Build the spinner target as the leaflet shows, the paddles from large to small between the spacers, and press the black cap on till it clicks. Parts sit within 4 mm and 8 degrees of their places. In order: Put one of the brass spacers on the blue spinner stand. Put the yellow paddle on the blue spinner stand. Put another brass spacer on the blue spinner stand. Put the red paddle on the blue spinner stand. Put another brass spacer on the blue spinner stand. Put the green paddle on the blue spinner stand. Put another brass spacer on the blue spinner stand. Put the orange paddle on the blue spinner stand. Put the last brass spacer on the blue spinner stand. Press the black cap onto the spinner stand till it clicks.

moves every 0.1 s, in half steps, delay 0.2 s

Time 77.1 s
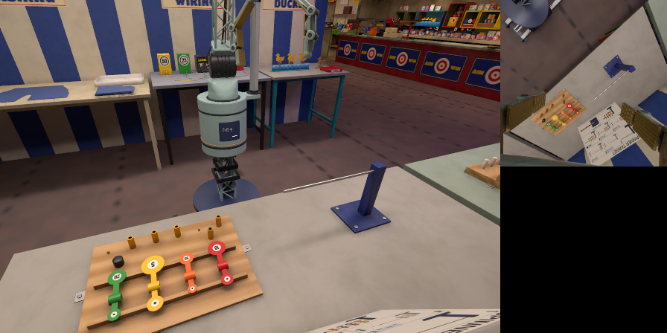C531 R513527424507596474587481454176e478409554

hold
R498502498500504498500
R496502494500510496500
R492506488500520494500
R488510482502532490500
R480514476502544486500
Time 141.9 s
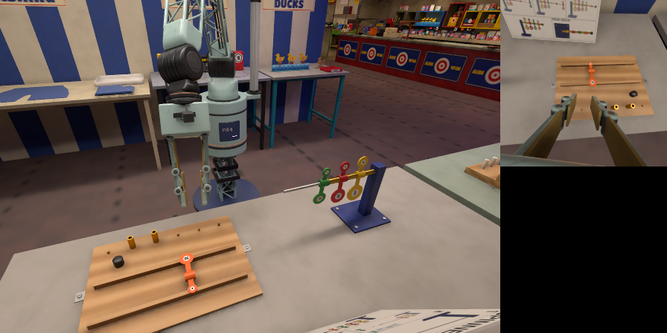C531 R459605381508590456401501484038e458443500

R406534474500508504500
R430536480
R464536490498504504500
R486530496
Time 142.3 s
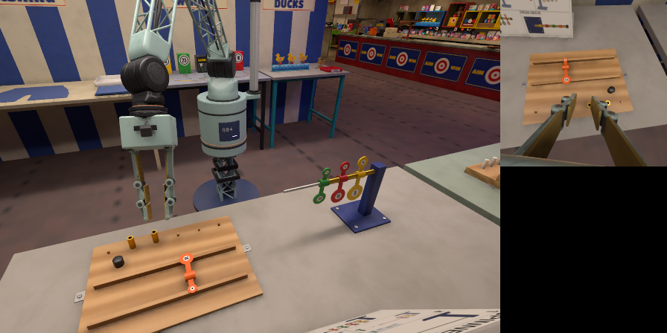C531 R438612374506590457401501489038e446451493

R498518500498502502500
R500508502
hold
R502500500
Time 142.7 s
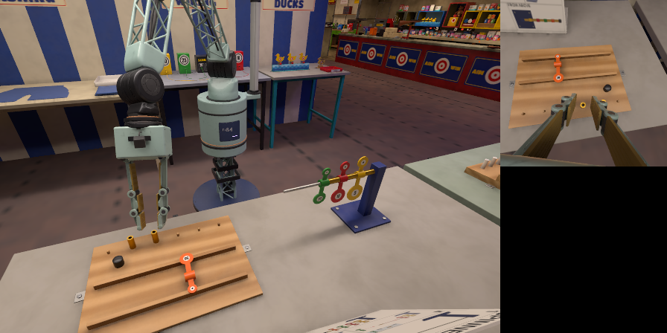C531 R434617373505590457400501490038e443455490

hold
hold
R500512500
R500524500
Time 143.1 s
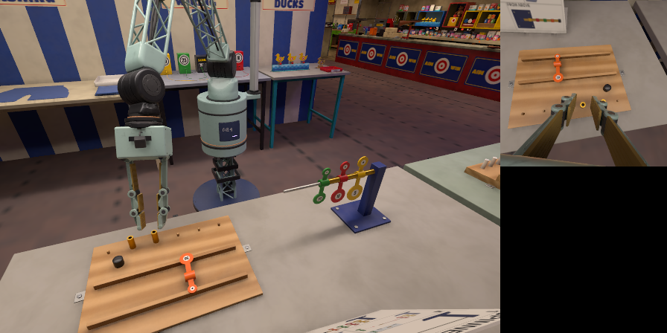C531 R434617373504590456400500490038e443455490

R500538498
R500542498
R500536500
R500522500
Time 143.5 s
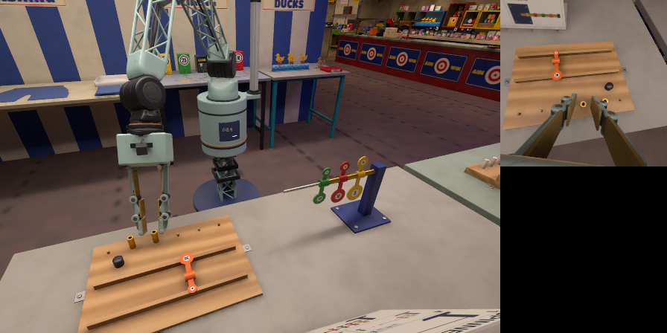C531 R434623373504590456400500490038e443458488

R500506500
hold
hold
R500498500500500500462
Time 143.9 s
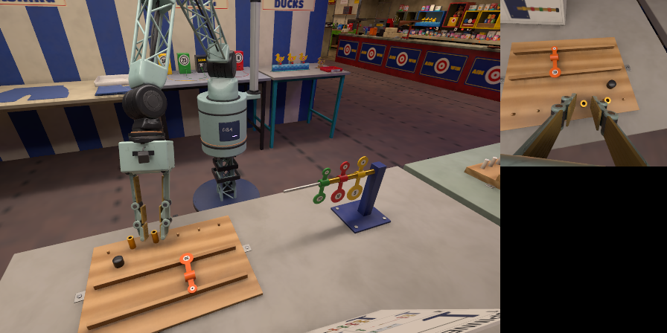C531 R435627373504590456400500490038e442461485

hold
hold
hold
hold
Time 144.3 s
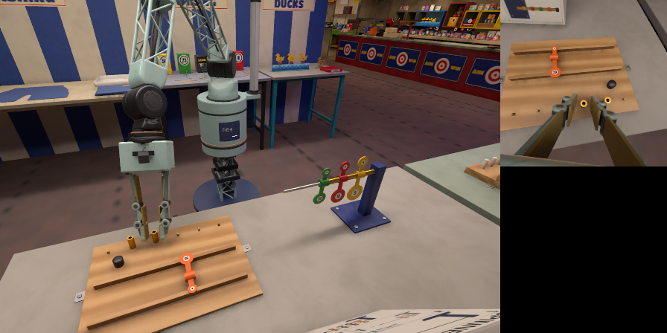C531 R435627373504590456400500490029e442461485

hold
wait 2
R500490500
R500476500
R506458502502500496500
